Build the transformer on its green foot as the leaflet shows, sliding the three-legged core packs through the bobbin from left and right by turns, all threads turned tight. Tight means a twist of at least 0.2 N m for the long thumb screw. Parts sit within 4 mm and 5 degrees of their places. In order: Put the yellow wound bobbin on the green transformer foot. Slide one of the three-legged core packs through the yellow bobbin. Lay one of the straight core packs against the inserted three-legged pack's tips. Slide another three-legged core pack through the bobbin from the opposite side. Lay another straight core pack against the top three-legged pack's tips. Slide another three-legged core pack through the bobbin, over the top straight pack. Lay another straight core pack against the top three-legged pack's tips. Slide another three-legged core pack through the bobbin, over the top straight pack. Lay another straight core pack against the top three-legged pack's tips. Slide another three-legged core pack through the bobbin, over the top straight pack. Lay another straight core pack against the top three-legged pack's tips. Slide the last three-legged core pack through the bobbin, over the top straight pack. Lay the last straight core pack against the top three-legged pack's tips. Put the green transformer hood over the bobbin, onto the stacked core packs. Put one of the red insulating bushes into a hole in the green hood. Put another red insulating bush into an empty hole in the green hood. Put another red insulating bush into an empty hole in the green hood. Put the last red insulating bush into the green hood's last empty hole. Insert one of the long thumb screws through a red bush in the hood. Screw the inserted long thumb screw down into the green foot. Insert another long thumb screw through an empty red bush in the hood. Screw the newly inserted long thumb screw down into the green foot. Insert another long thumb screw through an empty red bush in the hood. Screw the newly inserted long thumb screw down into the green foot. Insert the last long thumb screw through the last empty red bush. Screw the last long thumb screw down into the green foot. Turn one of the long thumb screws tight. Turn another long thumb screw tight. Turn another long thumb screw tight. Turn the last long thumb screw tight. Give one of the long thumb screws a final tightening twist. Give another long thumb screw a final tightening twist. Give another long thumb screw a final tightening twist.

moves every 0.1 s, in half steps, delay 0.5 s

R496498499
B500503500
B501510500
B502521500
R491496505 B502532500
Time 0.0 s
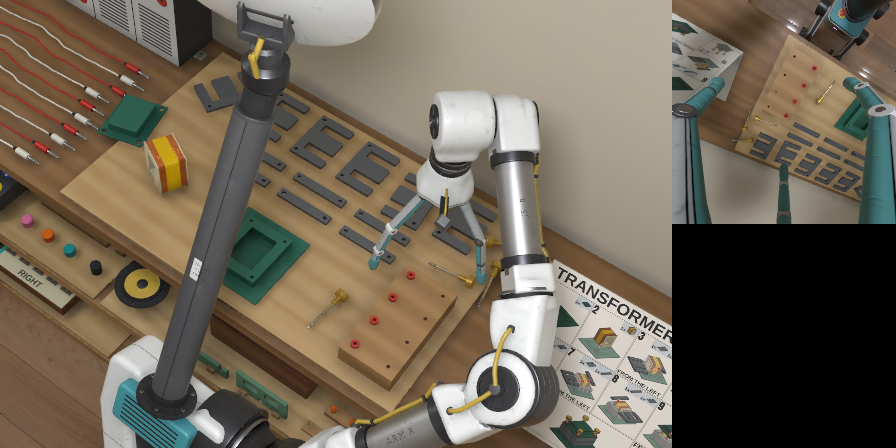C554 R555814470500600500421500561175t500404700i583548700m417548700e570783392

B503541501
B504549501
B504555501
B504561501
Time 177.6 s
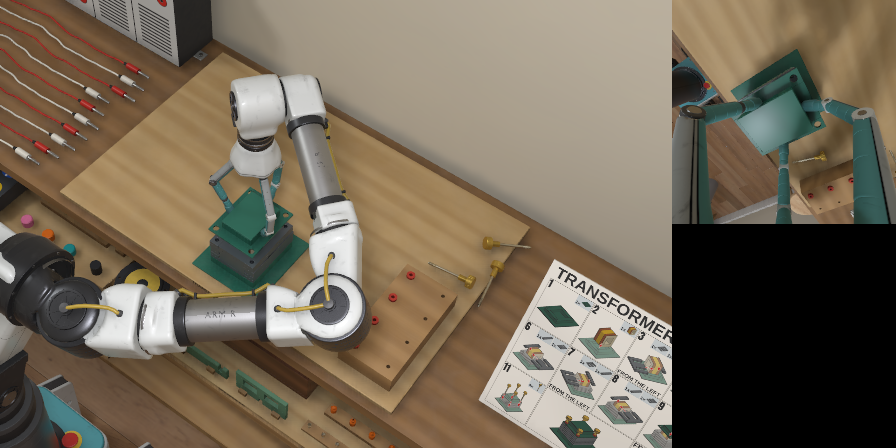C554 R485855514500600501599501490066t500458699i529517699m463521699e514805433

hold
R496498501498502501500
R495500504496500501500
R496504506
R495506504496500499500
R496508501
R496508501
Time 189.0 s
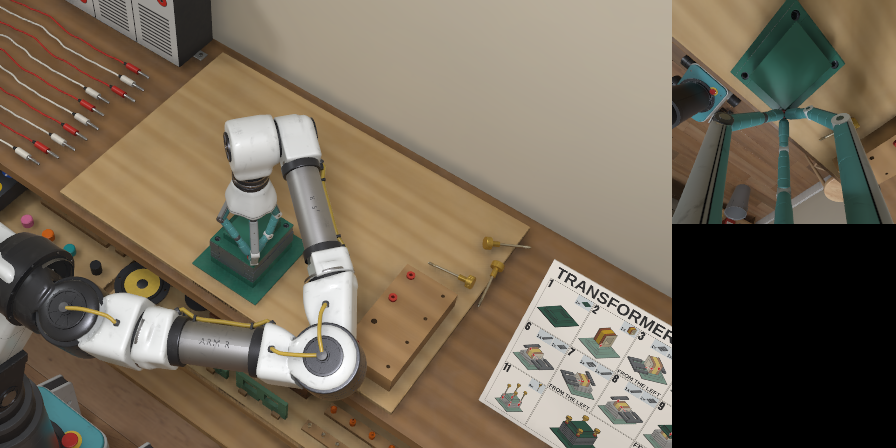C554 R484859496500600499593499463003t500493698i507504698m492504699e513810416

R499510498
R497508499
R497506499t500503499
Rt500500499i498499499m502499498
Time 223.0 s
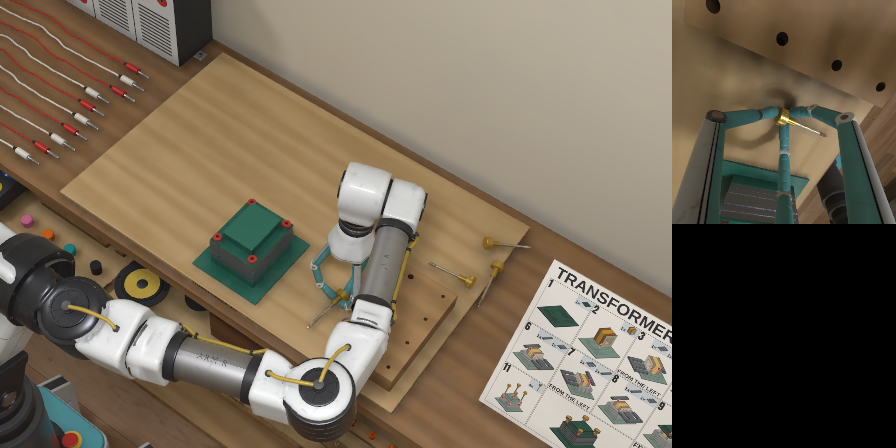C554 R524881488494600493431491428013t500485699i510507698m489507698e510818405

hold
R496482501
R496462501500498500500
R493428504503494503500
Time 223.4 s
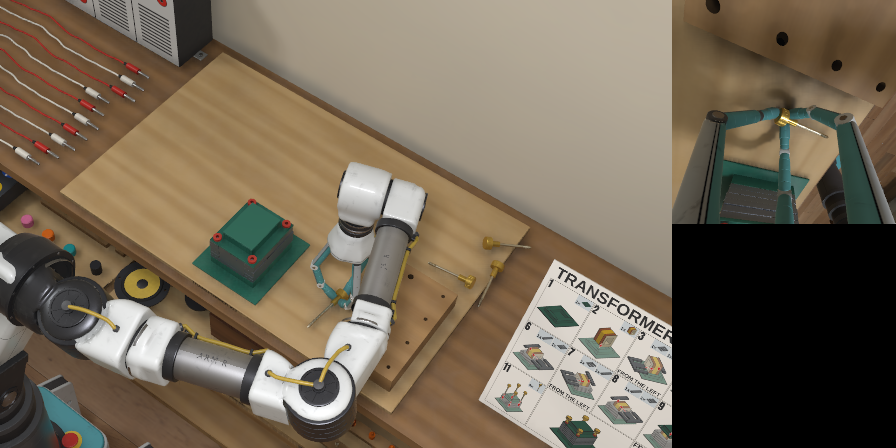C554 R524880487494600494431491428012t500487698i509507698m490507698e510818405

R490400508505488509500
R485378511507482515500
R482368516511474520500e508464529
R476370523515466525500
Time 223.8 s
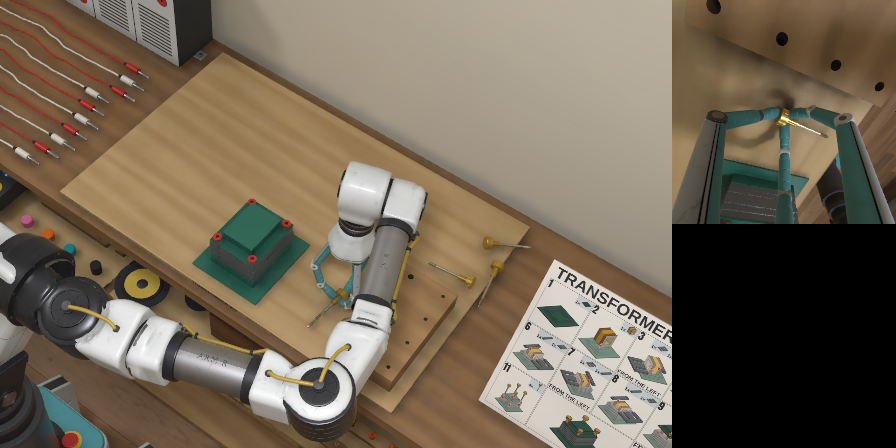C554 R524878488494600494431491428012t500487698i509507698m490507698e510818406

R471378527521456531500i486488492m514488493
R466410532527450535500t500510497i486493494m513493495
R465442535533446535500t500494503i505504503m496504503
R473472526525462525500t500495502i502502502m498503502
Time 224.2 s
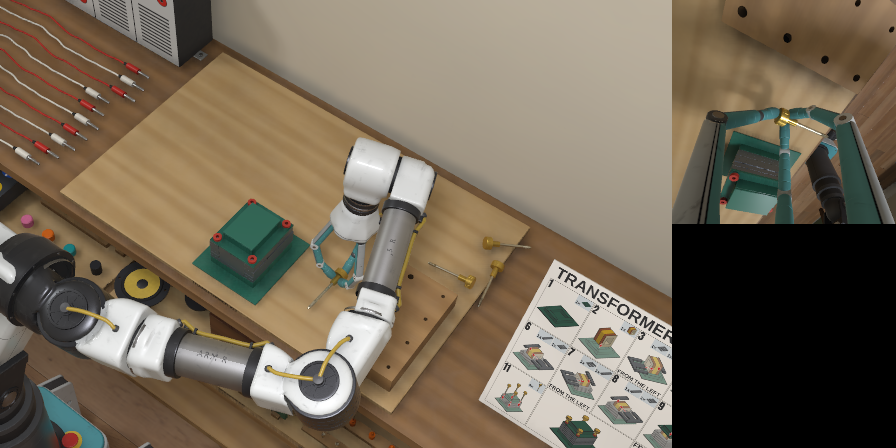C554 R522860490487599497439490421010t500487698i507506698m492507698e511814409

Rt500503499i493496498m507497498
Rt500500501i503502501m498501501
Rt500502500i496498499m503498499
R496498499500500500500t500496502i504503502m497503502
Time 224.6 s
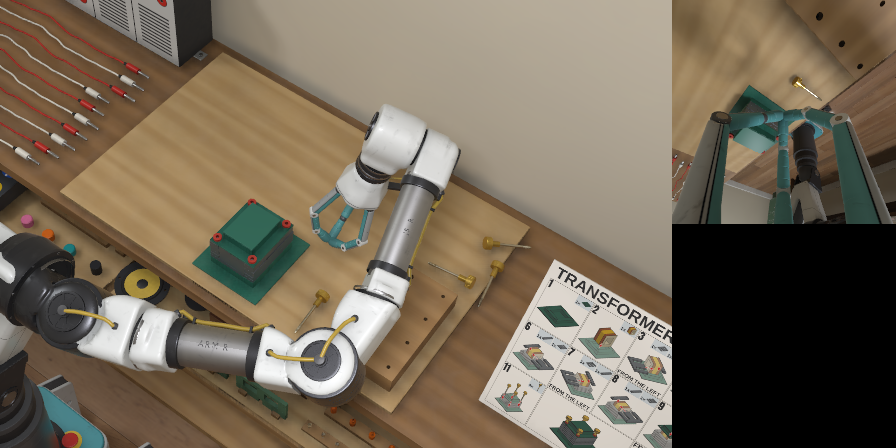C554 R516843495468595505466493406000t500493697i504502697m495502697e512810415

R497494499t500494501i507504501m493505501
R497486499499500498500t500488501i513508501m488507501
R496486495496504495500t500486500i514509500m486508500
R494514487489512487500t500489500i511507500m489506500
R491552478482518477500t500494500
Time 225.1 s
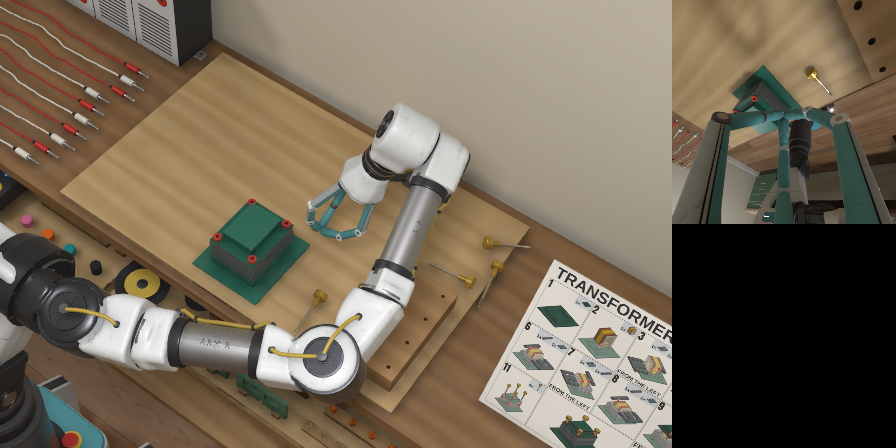C554 R514841497462592508474497403001t500491698i505503698m494503698e512811415

R489590468477526468500
R488612464477530461500
R490620463478530461500
R491612467482526466500
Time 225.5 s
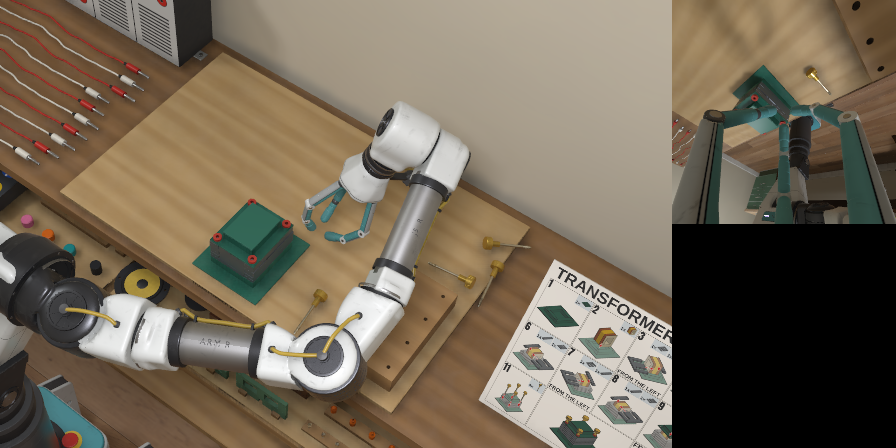C554 R514840497464593507473497404033t500476699i520512699m480511699e512810415

R493588479488518477500
R494560489
hold
hold
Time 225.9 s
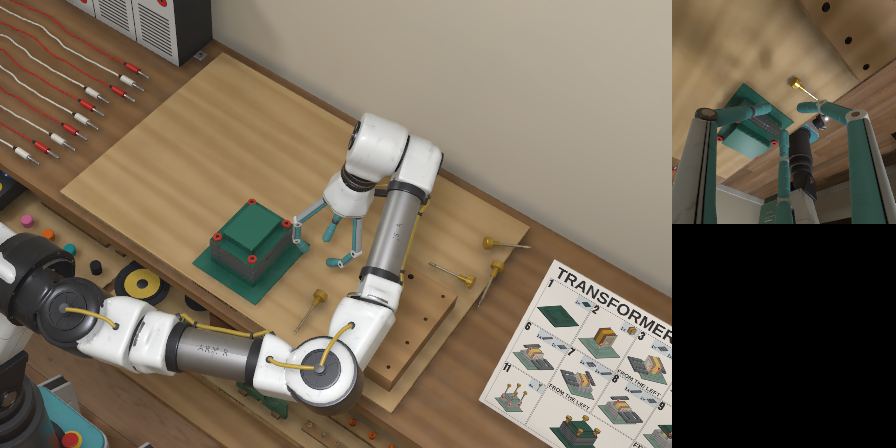C554 R514856491483598498457491410042t500473699i524514699m476514699e511814409

R497500499
hold
hold
R497506499
